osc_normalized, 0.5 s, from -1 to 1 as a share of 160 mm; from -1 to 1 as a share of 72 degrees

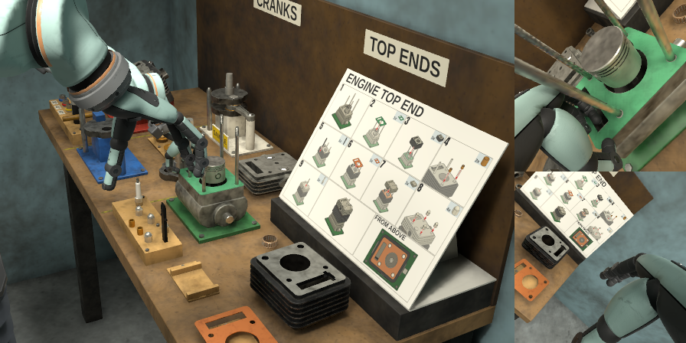R 340 -354 1161, 0 0 -100, 100 0 0, 81, tips 13 -10 103, 18 89 104, 3 90 105. L 582 190 867, -14 2 -99, -99 2 14, 12, tips 14 -22 91, 15 -57 92, 5 -37 61. Base. Camera 143 -970 1477, 42 79 -44, 89 -46 2

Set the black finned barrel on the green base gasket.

[0.000, 0.000, 0.000, 0.000, 0.000, 0.000, -1.00, 0.000, 0.000, 0.000, 0.000, 0.000, 0.000, 0.000, 0.000, 0.000, -0.004, 0.001, 0.075, 0.000, 0.000, 0.000, 0.68, 0.000, 0.003, -0.009, 0.000, 0.000, 0.000, 0.000, 0.007, 0.005, 0.000, 0.000, 0.000]
